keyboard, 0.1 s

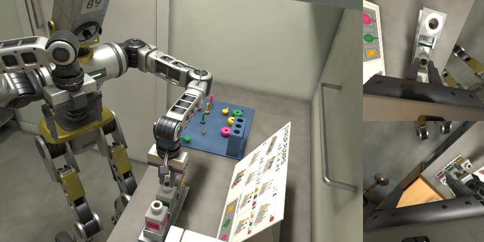R -237 516 650, 0 100 0, 75 0 67, 110. L -7 761 696, 0 100 0, -95 0 32, 23. Base. Camera 920, 3 60 80, 100 -5 0

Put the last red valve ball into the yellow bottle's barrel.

L> d3 r9 w1 z3
